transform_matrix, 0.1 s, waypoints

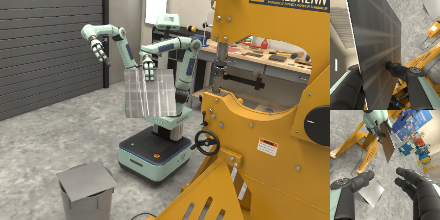R 557 -59 1099, 22 82 -52, 76 19 62, 55, tips 0 -40 176, 15 38 178, -15 38 178. L 507 271 1044, 65 64 -41, -34 -24 -91, 0, tips 0 12 176, 15 -7 177, -15 -8 177. Camera 1869 1319 1635, -76 -51 -42, -58 81 8
right matrix: -0.610 0.762 0.218 0.557 0.533 0.191 0.825 -0.059 0.587 0.619 -0.522 1.099; gripper: 0.055; thumb: 0.000 -0.040 0.176; index: 0.015 0.038 0.178; middle: -0.015 0.038 0.178
left matrix: 0.682 -0.341 0.647 0.507 -0.729 -0.241 0.641 0.271 -0.062 -0.909 -0.413 1.044; gripper: 0.000; thumb: 0.000 0.012 0.176; index: 0.015 -0.007 0.177; middle: -0.015 -0.008 0.177

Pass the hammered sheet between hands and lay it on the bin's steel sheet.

right matrix: -0.614 0.757 0.223 0.556 0.538 0.194 0.820 -0.059 0.578 0.623 -0.527 1.100; gripper: 0.056
left matrix: 0.600 -0.419 0.682 0.499 -0.800 -0.297 0.521 0.232 -0.016 -0.858 -0.513 1.023; thumb: 0.000 -0.014 0.162; index: 0.015 0.008 0.170; middle: -0.015 0.008 0.170
